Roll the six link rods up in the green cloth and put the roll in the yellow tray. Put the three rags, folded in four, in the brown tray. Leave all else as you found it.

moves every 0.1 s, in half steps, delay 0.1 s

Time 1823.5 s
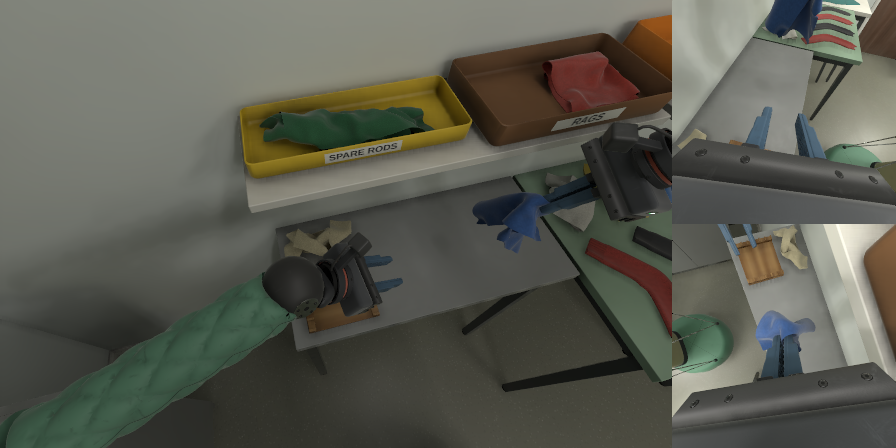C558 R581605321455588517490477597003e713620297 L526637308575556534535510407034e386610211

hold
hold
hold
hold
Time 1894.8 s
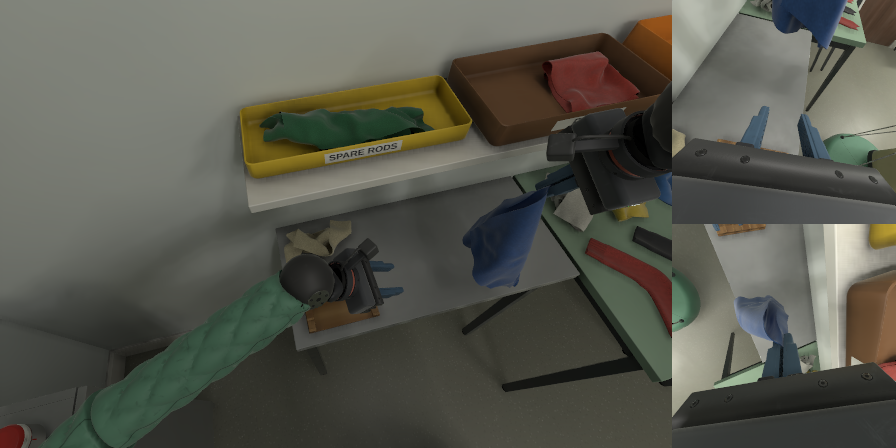C558 R578597323492594534478465591002e702584301 L529653311575561525528506404041e391637218

hold
hold
hold
hold
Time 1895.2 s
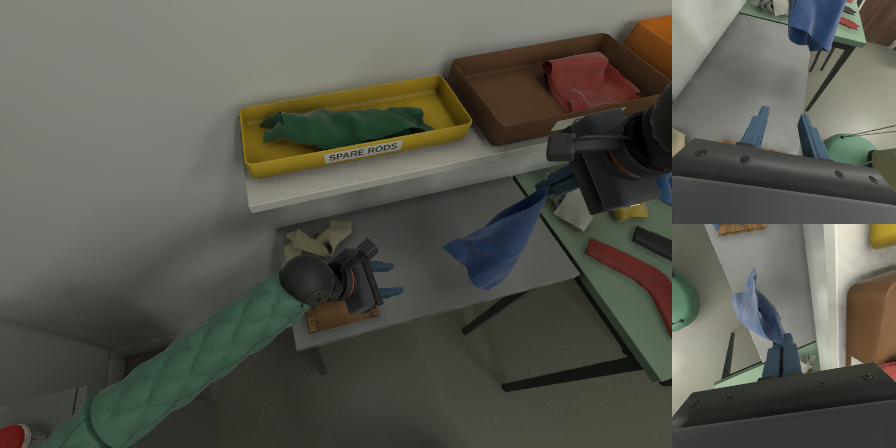C558 R578597323492594534478465591002e702584301 L529653311575561525528506404041e391637218

hold
hold
hold
hold
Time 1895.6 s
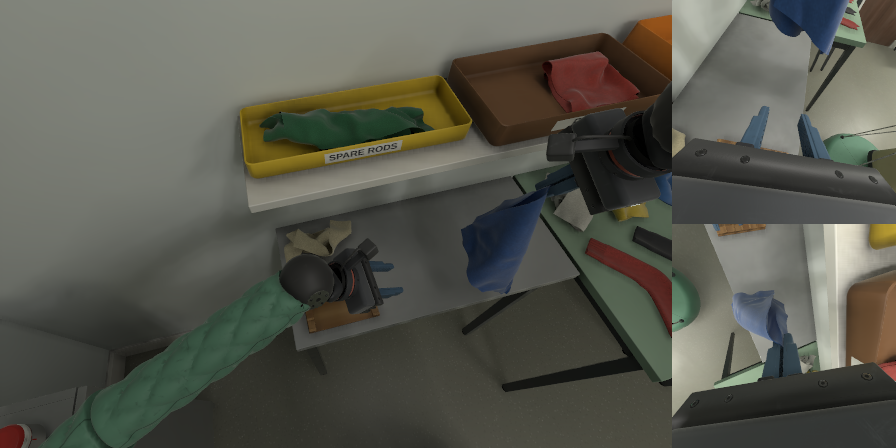C558 R578597323492594534478465591002e702584301 L529653311575561525528506404041e391637218

hold
hold
hold
hold
